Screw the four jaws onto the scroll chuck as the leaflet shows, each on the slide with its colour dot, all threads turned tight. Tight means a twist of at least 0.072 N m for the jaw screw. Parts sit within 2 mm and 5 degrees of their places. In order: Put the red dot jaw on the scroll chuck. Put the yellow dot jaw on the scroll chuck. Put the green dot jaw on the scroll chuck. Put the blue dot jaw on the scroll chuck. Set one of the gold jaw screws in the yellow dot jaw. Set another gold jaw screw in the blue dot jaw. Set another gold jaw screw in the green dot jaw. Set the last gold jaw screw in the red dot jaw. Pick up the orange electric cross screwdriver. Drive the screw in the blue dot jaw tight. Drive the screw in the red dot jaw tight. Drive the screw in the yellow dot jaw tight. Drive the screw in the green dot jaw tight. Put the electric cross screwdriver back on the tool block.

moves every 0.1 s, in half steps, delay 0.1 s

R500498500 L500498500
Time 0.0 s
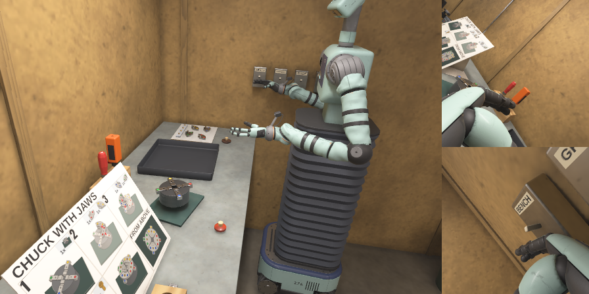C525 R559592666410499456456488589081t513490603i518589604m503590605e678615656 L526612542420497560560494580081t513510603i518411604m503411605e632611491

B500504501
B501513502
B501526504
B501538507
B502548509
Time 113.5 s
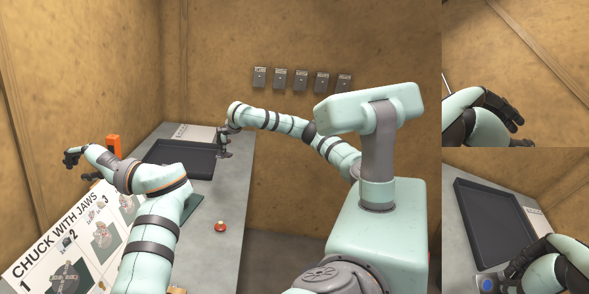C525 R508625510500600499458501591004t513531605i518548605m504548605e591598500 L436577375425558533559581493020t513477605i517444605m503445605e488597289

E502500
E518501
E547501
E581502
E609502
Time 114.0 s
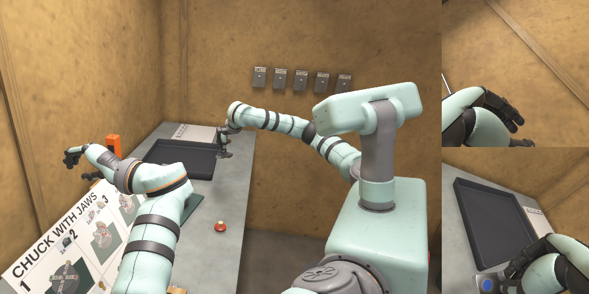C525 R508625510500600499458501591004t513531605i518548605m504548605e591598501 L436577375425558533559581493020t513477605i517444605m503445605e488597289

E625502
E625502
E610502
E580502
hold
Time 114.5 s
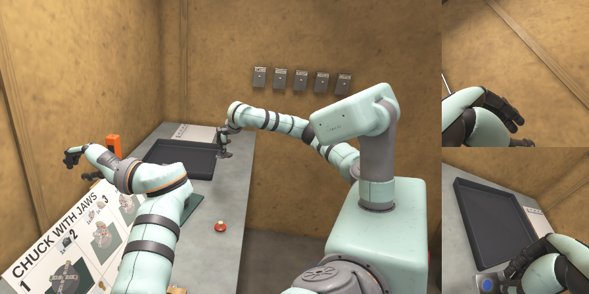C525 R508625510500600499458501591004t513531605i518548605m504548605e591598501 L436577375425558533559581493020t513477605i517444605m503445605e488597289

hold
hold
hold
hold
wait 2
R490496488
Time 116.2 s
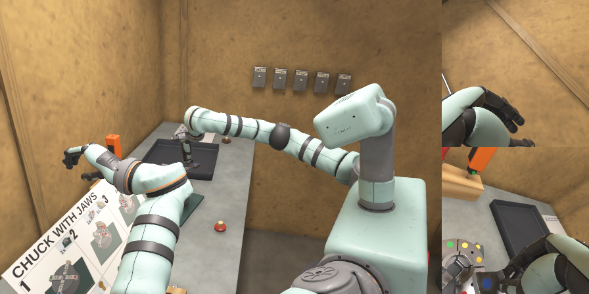C525 R474626480507600495461507592004t514532605i519549606m504548605e552595472 L436577375425558533559580493020t513477605i517444605m503445605e488597289

R472562473
R490556488
R501538497t500513495m499496498
R506518501
hold
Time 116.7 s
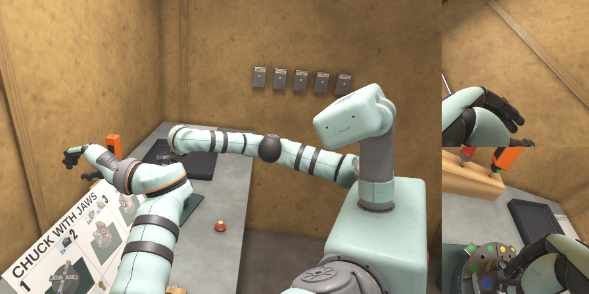C525 R467640475507600495462507592004t514532605i519549606m504548605e548602467 L436577375425558533559580493020t513477605i517444605m503445605e488597289

hold
hold
hold
hold
R506496501
R508496502
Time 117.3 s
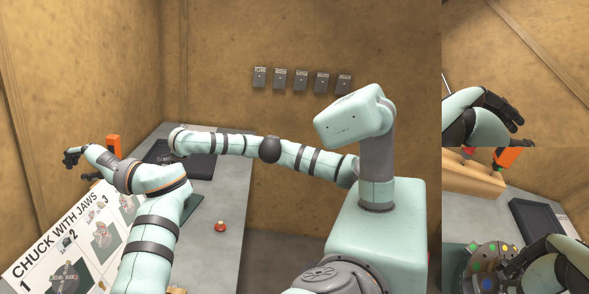C525 R467640475506600495462507592004t514531605i519549606m503548605e548602468 L436577375425558533559580493020t513477605i517444605m503445605e488597289

R508496502
hold
R506496501
hold
R504498499
R503508498499494503500
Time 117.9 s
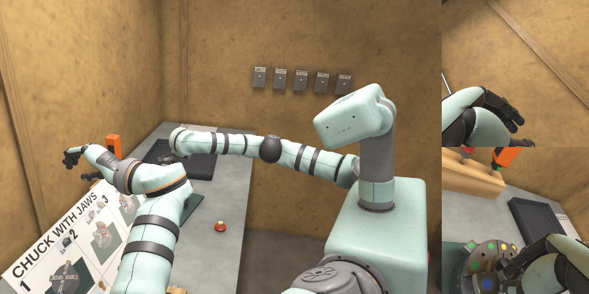C525 R468641475506600495462507592004t514531605i519549606m503548605e549602468 L436577375425558533559580493020t513477605i517444605m503445605e488596289

R503518498502490506500
R504518499
R504514499499498503500
R503512498
R504506499
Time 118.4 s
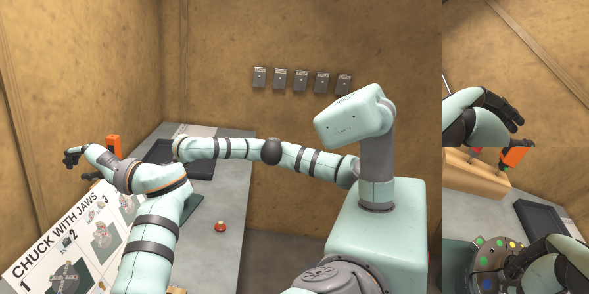C525 R468646475503600495457506590004t514531605i519548606m503548605e551606471 L436577375425558533559580493020t513477605i517444605m503445605e488596289

hold
Rt500512496i499492497
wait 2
R504500499t500507498i499496499m500498499
Rt500501500i500501500m500501500
Rt500499500
Rt500499500i501502500m500502500
Rt500498499i500503500m500502500
Rt500497499i500504500m500503500
Rt500493499i500508500m500506500
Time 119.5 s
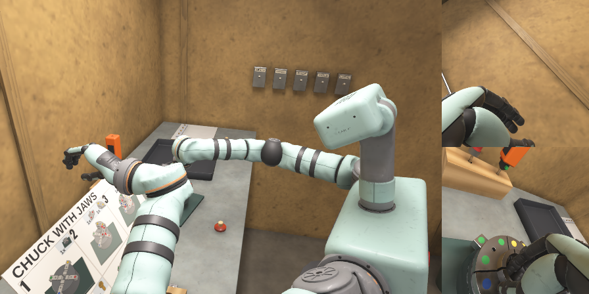C525 R468647475503600495457505590008t514529605i518549605m503550605e551606471 L436577375425558533559581493020t513477605i517444605m503445605e488597289

Ri500507500m500506500
Rt499496500i500503500m500507501
Rm501504501
R503490501i499499500m501500500
R504478502
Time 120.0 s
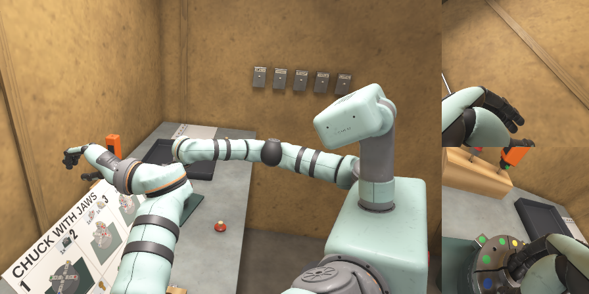C525 R468647475503600495457506590021t513523604i518556605m503557605e551606471 L436577375425558533559580493020t513477605i517444605m503445605e488597289

R504462499
R504446499
R514432503500490500500
R530418509500476500500
R550428517505466511500
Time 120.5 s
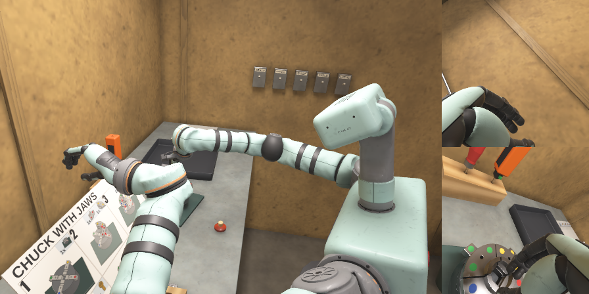C525 R469633475503600496452505588020t513523604i517555605m504556605e553599475 L436577375425558533559580493020t513477605i517444605m503445605e488597289

R569458524516462528500
R576482524526466540500
R567490518532476548500
R558494512534484555500
R553496511535490556500
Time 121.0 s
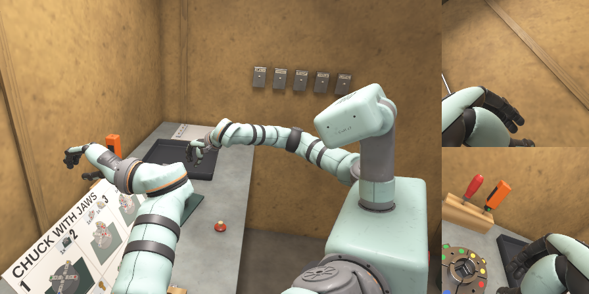C525 R485624481468594516434466567020t513523604i517555605m504556605e581606497 L437577375425558533559581493020t513477605i517444605m503445605e488597289

R553498511534496555500
R557498513531498554500e575538520
R558498515525498546500e569530514
R552498514516500532500e554520510
R534498508510500519500
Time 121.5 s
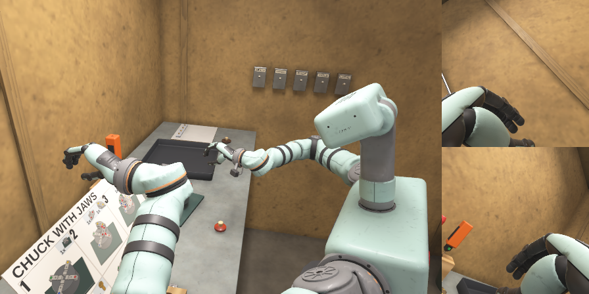C525 R499623486430562536459424550020t513523604i517555605m504556605e601615503 L437577375425558533559581493020t513477605i517444605m503445605e488597289

R514498503
hold
R502498499
hold
hold
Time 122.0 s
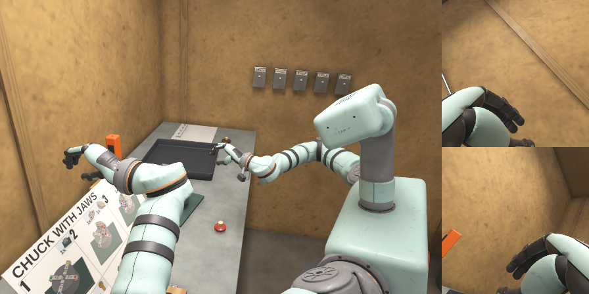C525 R501623487427556538463420547020t513523604i517555605m504556605e603615503 L436577375425558533559581493020t513477605i517444605m503445605e488597289

hold
R502498499
hold
hold
R502496499
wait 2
B503493505
B508481512
B514469520
R504504514498500501500 B519460527
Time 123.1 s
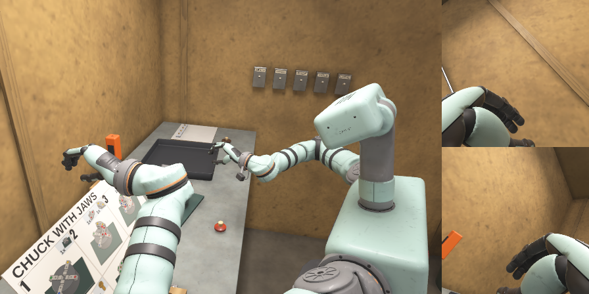C525 R499622488426556537462420546020t513523604i517555605m504556605e599615511 L437577375424558531559580495020t513477605i517444605m503445605e491597294

B522452531
B524448534
B524448535
B523451533
B520457528
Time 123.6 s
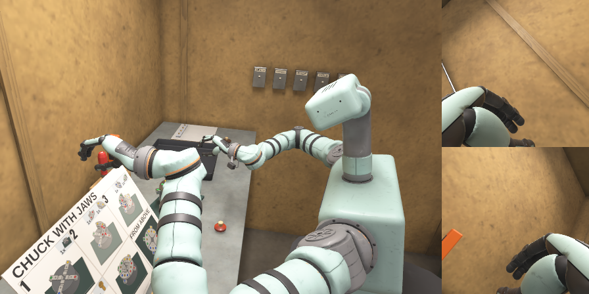C525 R487623506422556526457420541020t513523604i517555605m504556605e583616540 L440577386421558521559581502020t513477605i517444605m503445605e504597310

B515466522
B510477515
B505489507
B502492505
B504482511
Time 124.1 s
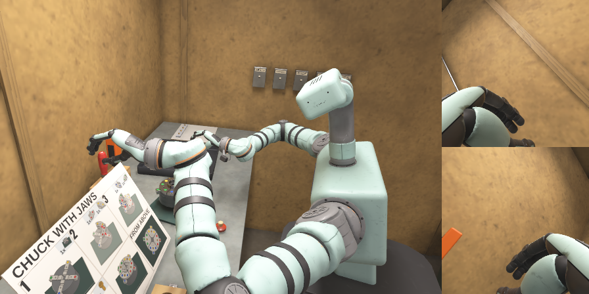C525 R480623513420556521454420538020t513523604i517555605m504556605e576616551 L440577391420558516559581505020t513477605i517444605m503445605e510596317

B507468519
B510457526
B512449531
B513444534
B513444534
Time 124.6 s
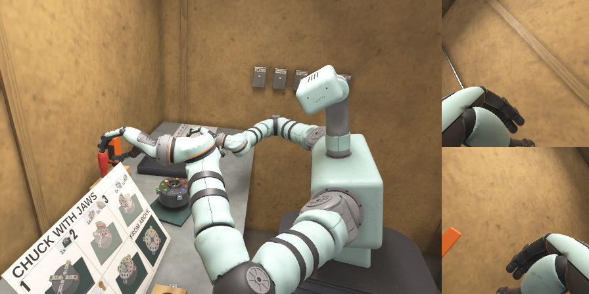C525 R474623524418556514451420534020t513523604i517555605m504556605e565615572 L446577399419558509558581510020t513477605i517444605m503445605e522597333

B513448532
B511454528
B508464522
B505477514
B502489506
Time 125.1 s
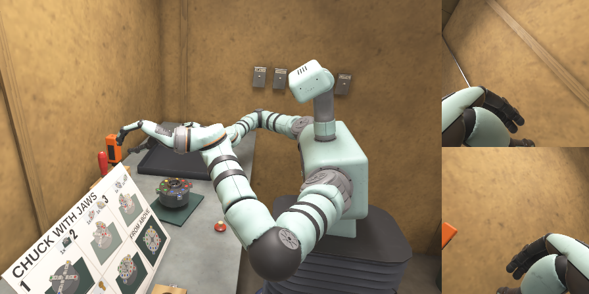C525 R465623535417556505447420529020t513523604i517555605m504556605e552616590 L451577408418558500557581516020t513477605i517444605m503445605e533597348

B500491505
B500481512
B500467520
B501455527
B501447531
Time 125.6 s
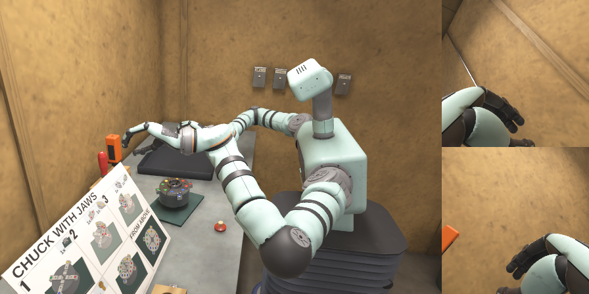C525 R463622537417556501446420525020t513523604i517555605m504556605e546615601 L455578408418558496556580520020t513477605i517444605m503445605e541597358

B501443534
B501443535
B502447532
B501453528
B500464522
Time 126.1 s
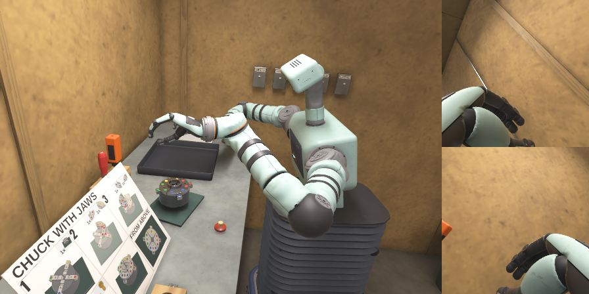C525 R458623550418556491443420519020t513523604i517555605m504556605e532616622 L466577422420558485553581527020t513477605i517444605m503445605e558597380

B500477514
B500490506
hold
hold
hold
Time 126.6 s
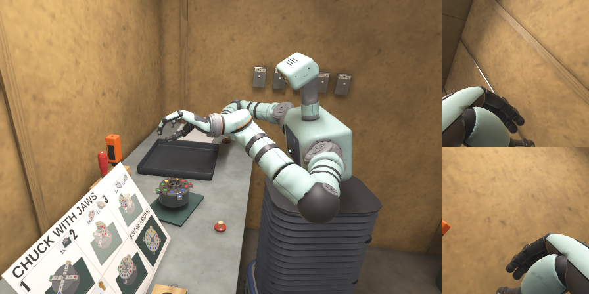C525 R456622552418556488443420516020t513523604i517555605m504556605e529616625 L469577424420558483552580529020t513477605i517444605m503445605e561597385

hold
hold
Rt500497501i501505502m500502501
Rt500487502i501516502m500510502
Rt500475501i502525501m501522502
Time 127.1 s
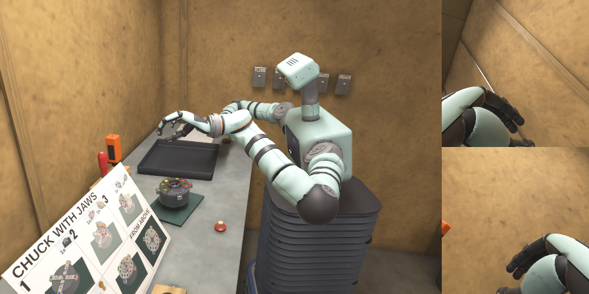C525 R456623553418556488443420517024t513521605i518558606m504557605e529616626 L469577425420558483552581529020t513477605i517444605m503445605e561597385

Rt500471499i502525499m501529500
Rt500478497i501518497m501525498
Ri501510497
hold
Ri500503499
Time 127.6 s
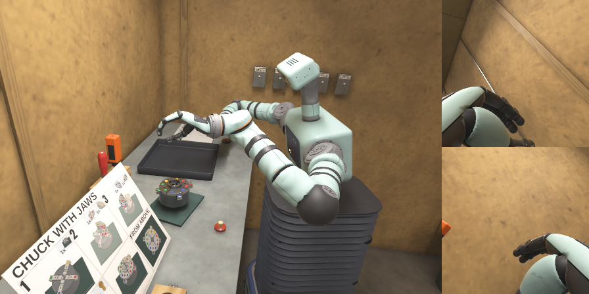C525 R456623553418556488443420517081t513491604i520587605m505589605e529616626 L469577425420558483552581529020t513477605i517444605m503445605e561597385

hold
hold
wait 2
E489500
E463500
E430501
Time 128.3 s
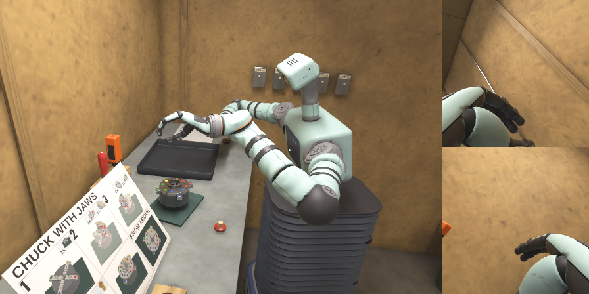C525 R456623553418556488443420517081t512490603i520589604m505590605e529616626 L469577425420558483552581529020t513477605i517444605m503445605e561597385

E399501
E379502
E374502
E386502
E414501
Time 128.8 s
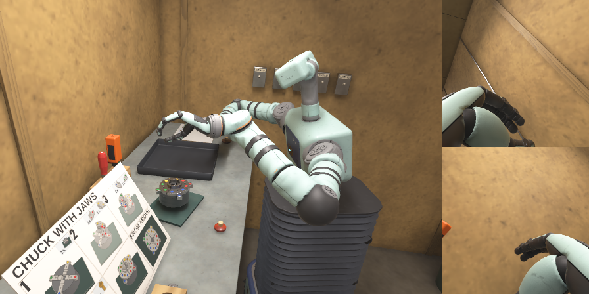C525 R456623553418556488443420517081t512490603i520589604m505590605e529616626 L469577425420558483552581529020t513477605i517444605m503445605e561597385

E449500
hold
hold
hold
hold
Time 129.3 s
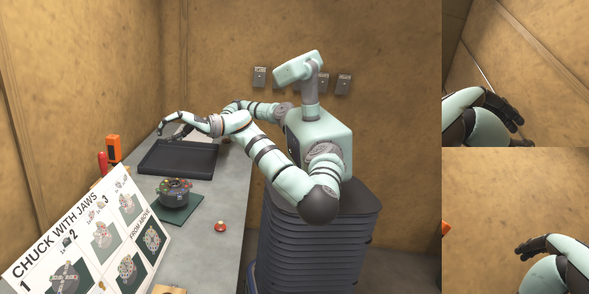C525 R456623553418556488443420517081t512490603i520589604m505590605e529616626 L469577425420558483552581529020t513477605i517444605m503445605e561597385

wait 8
R502500518500500497500t500507501i500495501m500497500
R499504541500500494500t500513501i500488501m500492500
R495508568501500490500t500516501i500484501m500487500
R494512592501502484500t500513500i500486500m501487500e557448547
R493514608501502479500t500513500i500487500m501488500e566436544
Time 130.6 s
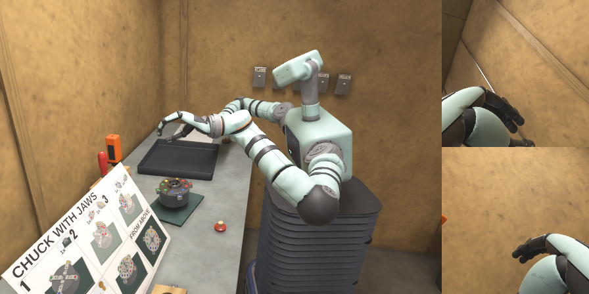C525 R455625564422561488438423516062t513503604i520576605m505580605e538608634 L469577425420558483552581529020t513477605i517444605m503445605e561597385

R492516615501502473500t500514500i500487500m500488500e568436539
R490516616502504466500t500515500i500488500m500488500e560436528
R487516616502504460500t500512500i500488500m500488500
R489512618504504456500t500505500i500495500m500488500
R490514616504506453500t500502500i500496500m500493500
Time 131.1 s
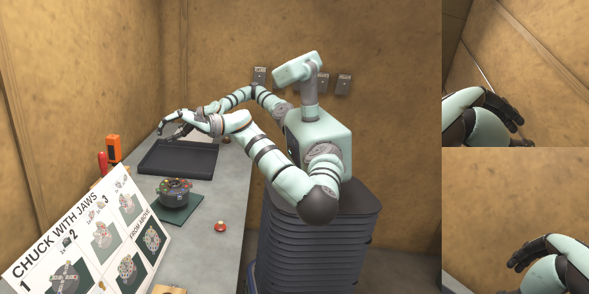C525 R451631596444583492418446517026t512522604i520558605m506562605e554592641 L469577425420558483552581529020t513477605i517444605m503445605e561597385

R489512615502506455500t500502500i500497500m500495500
R487514613504504456500t500501500i500499500m500500499
R487516613505504460500t501506498i500497499m500498499
R490520610504504465500t500501500i500499500m500499500
R493528605504504470500t500504499i500498500m500497500
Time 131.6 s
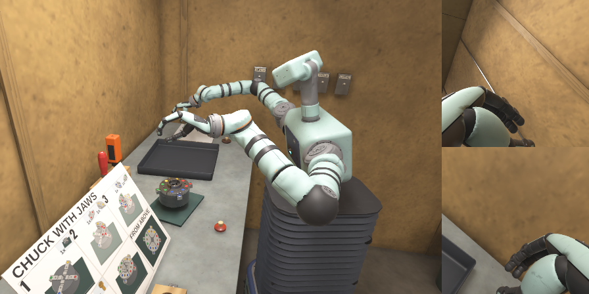C525 R448637629481598497404482520017t513525604i520554605m505556604e551591640 L469577425420558483552581529020t513477605i517444605m503445605e561597385

R493540596504502476500t500507498i500496499m500496499
R495560571504502482500t500499500i500501500m500501500
R498574542504502487500t500502500i500499500m500499500
R500564520504500493500t500495502i500502501m500501501
R503544506
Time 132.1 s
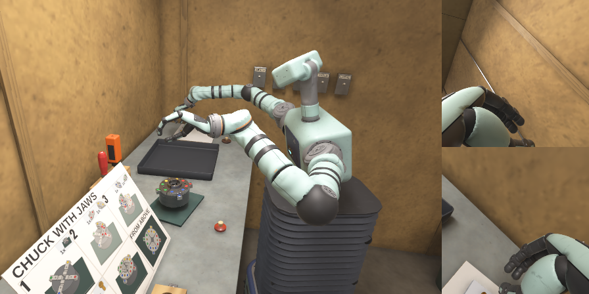C525 R446652649500600499402500521013t513528603i520553605m505554604e542600636 L469577425420558483552581529020t513477605i517444605m503445605e561597385

R503520500
R503504497i500501500
R503498497
hold
hold
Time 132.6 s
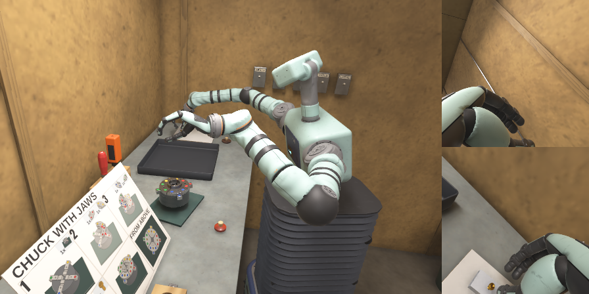C525 R446657650500600500402500521017t513525605i520554605m505554605e542601636 L469577425420558483552581529020t513477605i517444605m503445605e561597385

hold
R503496497
R501494496
hold
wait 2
R501510499
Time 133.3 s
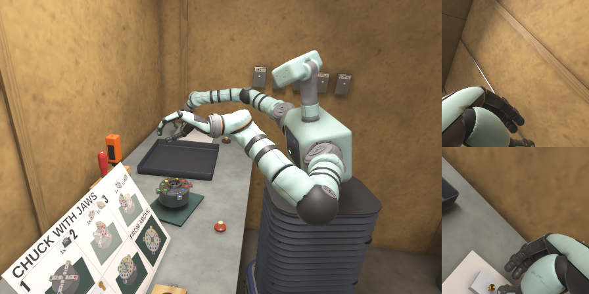C525 R446657649500600500402500521017t513525605i520554605m505554605e542601636 L469577425420558483552581529020t513477605i517444605m503445605e561597385

R501522499
R503528500e490508493
R504530499501502501500
R503524497
R503516497500500500500
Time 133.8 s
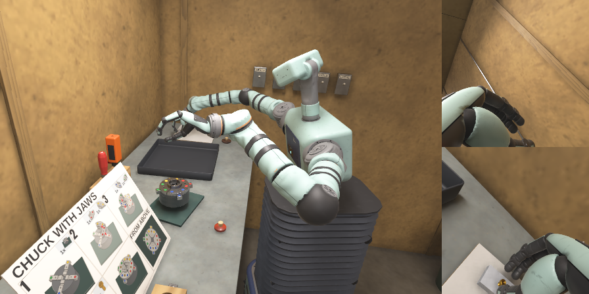C525 R446665649499600500402499522017t513525605i520554605m505554605e541603636 L469577425420558483552581529020t513477605i517444605m503445605e561597385

hold
R501498499
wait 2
Rt500504500i500498500m500498500
Rt500506500i500495500m500496500
Rm500495500
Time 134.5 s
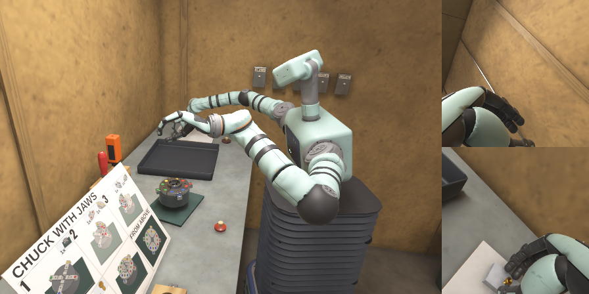C525 R446666649500600500402500521015t513526605i520553605m505553605e540604636 L469577425420558483552581529020t513477605i517444605m503445605e561597385

Rt500506500i500495500m500495500
Rt500501500i500499500m500495500
Rm500495500
Ri500500499m500495500
Rt500504499i500497499m500499500
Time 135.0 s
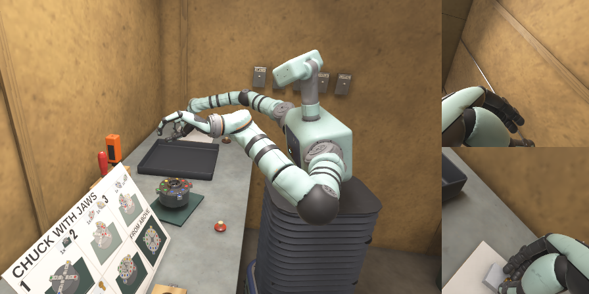C525 R446666649500600500402500522007t513529605i520551606m506546605e540604636 L469577425420558483552581529020t513477605i517444605m503445605e561597385

Rt500505499m500501500
hold
Rm500500499
hold
Rm500498499
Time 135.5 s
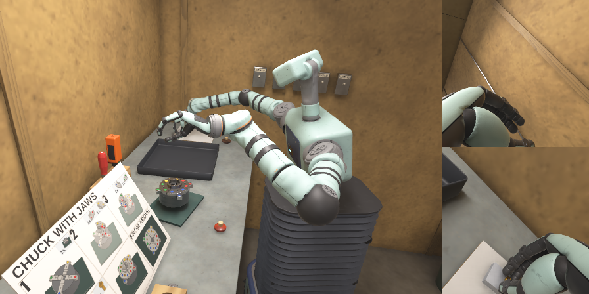C525 R446666649500600500402500521004t513531605i520548605m506547605e540604636 L469577425420558483552581529020t513477605i517444605m503445605e561597385

R503496500
R503486500
R501474499
R501458499
R503442494500498500500
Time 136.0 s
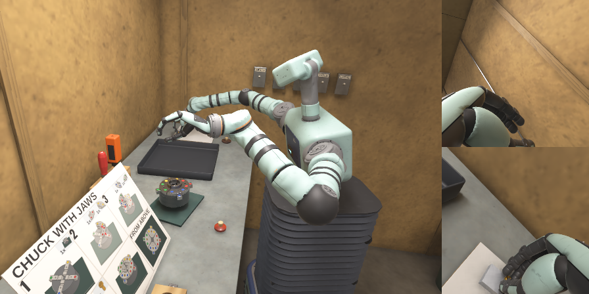C525 R446662649500600500402500521004t513532605i520548605m506547605e541602636 L469577425420558483552581529020t513477605i517444605m503445605e561597385

R504432470500496500500
R504428445500494500500
R503438417500492500500
R503450394499488499500
R501456387499486499500
